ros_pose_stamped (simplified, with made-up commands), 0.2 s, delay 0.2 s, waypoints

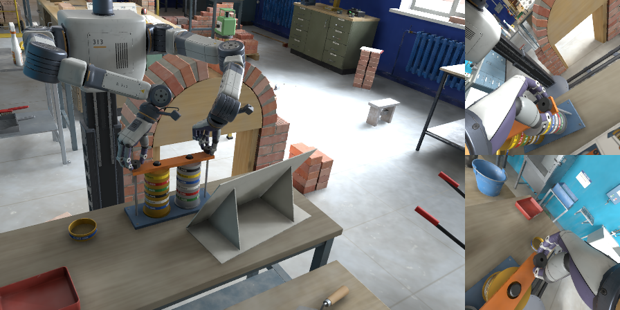R 540 -60 218, 0 0 -100, 31 -95 0, 31, tips 15 23 125, 24 69 125, 7 69 125, -10 40 66, -21 39 60. L 540 200 218, 0 -1 -100, 100 1 0, 30, tips 15 -24 124, 24 -69 125, 6 -69 125, -10 -40 66, -22 -39 60. Base. Camera 1555 -395 856, -72 50 -49, 52 85 10
right_pose: {position: {x: 0.5402, y: -0.0598, z: 0.2182}, orientation: {x: 0.987, y: 0.159, z: 0.001, w: 0.001}}
right_gripper: {position: 0.0305}
right_thumb: {thumb_x: 0.0151, thumb_y: 0.0234, thumb_z: 0.1246}
right_index: {index_x: 0.0237, index_y: 0.0689, index_z: 0.1253}
right_middle: {middle_x: 0.0067, middle_y: 0.0689, middle_z: 0.1254}
right_ring: {ring_x: -0.0099, ring_y: 0.0401, ring_z: 0.0661}
right_little: {little_x: -0.0213, little_y: 0.0388, little_z: 0.0598}
left_pose: {position: {x: 0.5402, y: 0.1997, z: 0.2183}, orientation: {x: 0.703, y: 0.712, z: -0.002, w: 0.003}}
left_gripper: {position: 0.0305}
left_thumb: {thumb_x: 0.0151, thumb_y: -0.0236, thumb_z: 0.1242}
left_index: {index_x: 0.0239, index_y: -0.0691, index_z: 0.1255}
left_middle: {middle_x: 0.0065, middle_y: -0.0691, middle_z: 0.1255}
left_ring: {ring_x: -0.0097, ring_y: -0.0400, ring_z: 0.0662}
left_little: {little_x: -0.0215, little_y: -0.0393, little_z: 0.0597}
base: {forward: 0.0000, left: 0.0000, turn_left: 0.000}

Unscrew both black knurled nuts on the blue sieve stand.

right_pose: {position: {x: 0.5402, y: -0.0595, z: 0.2185}, orientation: {x: 0.987, y: 0.159, z: -0.001, w: -0.001}}
right_gripper: {position: 0.0129}
right_thumb: {thumb_x: 0.0156, thumb_y: 0.0343, thumb_z: 0.1218}
right_index: {index_x: 0.0234, index_y: 0.0640, index_z: 0.1241}
right_middle: {middle_x: 0.0058, middle_y: 0.0636, middle_z: 0.1235}
right_ring: {ring_x: -0.0099, ring_y: 0.0401, ring_z: 0.0641}
right_little: {little_x: -0.0208, little_y: 0.0388, little_z: 0.0578}
left_pose: {position: {x: 0.5399, y: 0.2005, z: 0.2178}, orientation: {x: 0.704, y: 0.710, z: 0.002, w: 0.001}}
left_gripper: {position: 0.0133}
left_thumb: {thumb_x: 0.0155, thumb_y: -0.0302, thumb_z: 0.1229}
left_index: {index_x: 0.0231, index_y: -0.0639, index_z: 0.1248}
left_middle: {middle_x: 0.0065, middle_y: -0.0639, middle_z: 0.1244}
left_ring: {ring_x: -0.0097, ring_y: -0.0400, ring_z: 0.0653}
left_little: {little_x: -0.0214, little_y: -0.0393, little_z: 0.0587}
